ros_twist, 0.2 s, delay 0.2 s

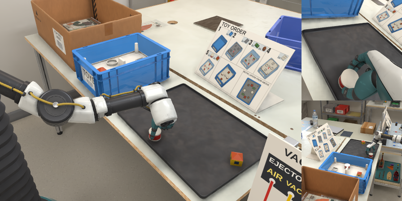R 436 -584 34, -6 26 -96, 97 23 0, 42, tips 15 15 125, 24 72 126, 6 72 126, -10 40 66, -21 39 59. Base. Camera -231 -1023 746, 67 46 -58, 56 -83 -1

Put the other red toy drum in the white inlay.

twist: {linear: {x: 0.002, y: -0.002, z: 0.023}, angular: {x: 0.00, y: 0.00, z: 0.00}}
gripper: {position: 0.025}
thumb: {thumb_x: 0.000, thumb_y: 0.000, thumb_z: 0.000}
index: {index_x: -0.001, index_y: -0.010, index_z: 0.004}
middle: {middle_x: 0.000, middle_y: -0.010, middle_z: -0.001}
ring: {ring_x: 0.000, ring_y: 0.000, ring_z: -0.013}
little: {little_x: 0.002, little_y: 0.003, little_z: -0.007}
cmd_vel: {linear: {x: 0.000, y: 0.000}, angular: {z: 0.00}}
